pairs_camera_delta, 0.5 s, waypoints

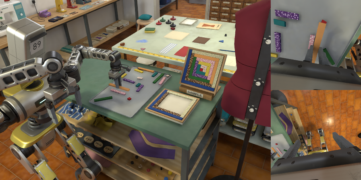R -256 80 914, 8 82 56, -56 50 -66, 110. L -108 -29 1565, 8 83 56, -55 50 -67, 18. Base. Camera 927, -8 -82 -56

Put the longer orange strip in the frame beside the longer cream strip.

R: position x=+0 y=+0 z=+0 | L: position x=+198 y=-5 z=-43 rotation rx=+0.1 ry=+0.9 rz=+0.5 grip=-18 | base forward=+0 left=+0 turn_left=+0.0
